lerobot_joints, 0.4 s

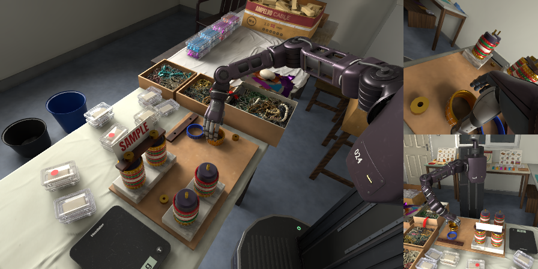R joints 62 68 -83 85 122 -60 -71, 432 -287 62, -13 6 -99, 29 96 2, 78, tips 13 -6 104, 18 85 105, 4 84 106, -11 85 102, -23 84 88. Torso joints 639. Base. Camera 497 326 693, -1 -68 -73, -99 -7 8
{"j1.pos": 62.2, "j2.pos": 68.3, "j3.pos": -82.8, "j4.pos": 85.0, "j5.pos": 122.3, "j6.pos": -59.9, "j7.pos": -71.1, "grip.pos": 97, "thumb_x.pos": 12.7, "thumb_y.pos": -6.5, "thumb_z.pos": 104.3, "index_x.pos": 17.6, "index_y.pos": 84.6, "index_z.pos": 105.3, "middle_x.pos": 3.7, "middle_y.pos": 84.5, "middle_z.pos": 105.6, "ring_x.pos": -11.0, "ring_y.pos": 84.9, "ring_z.pos": 102.4, "little_x.pos": -23.4, "little_y.pos": 83.9, "little_z.pos": 87.7, "t1.pos": 638.9, "forward.pos": 0.0, "left.pos": 0.0, "turn_left.pos": 0.0}

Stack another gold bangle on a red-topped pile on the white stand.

{"j1.pos": 60.2, "j2.pos": 67.0, "j3.pos": -82.8, "j4.pos": 83.2, "j5.pos": 122.5, "j6.pos": -58.6, "j7.pos": -72.9, "grip.pos": 97, "thumb_x.pos": 12.6, "thumb_y.pos": -6.4, "thumb_z.pos": 104.3, "index_x.pos": 17.6, "index_y.pos": 84.2, "index_z.pos": 105.2, "middle_x.pos": 3.7, "middle_y.pos": 84.3, "middle_z.pos": 105.6, "ring_x.pos": -11.0, "ring_y.pos": 84.8, "ring_z.pos": 102.4, "little_x.pos": -23.3, "little_y.pos": 83.8, "little_z.pos": 87.7, "t1.pos": 638.9, "forward.pos": 0.0, "left.pos": 0.1, "turn_left.pos": 0.0}
